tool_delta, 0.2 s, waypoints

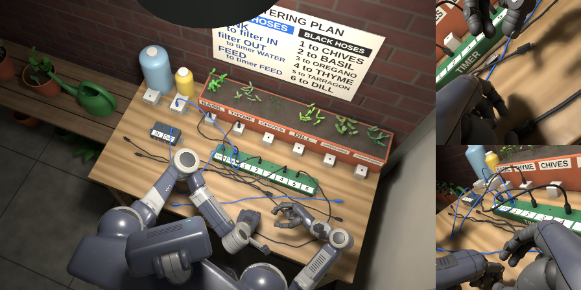R 188 1405 365, -86 51 -8, -8 2 100, 29, tips 15 25 124, 24 68 125, 6 68 125, -10 40 66, -22 39 60. L 103 1504 357, 0 100 0, -48 0 -88, 10, tips 17 -29 106, 18 -65 108, 6 -43 74, -10 -40 66, -21 -39 60. Base. Camera 2372, -1 91 42, 100 2 0

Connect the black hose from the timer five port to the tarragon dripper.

R500500500500500500501t500500500i500500500m500500500r500500500l501500500 L501505513500500500500t500500500i500500500m500500500r500500500l500500499 B500500500
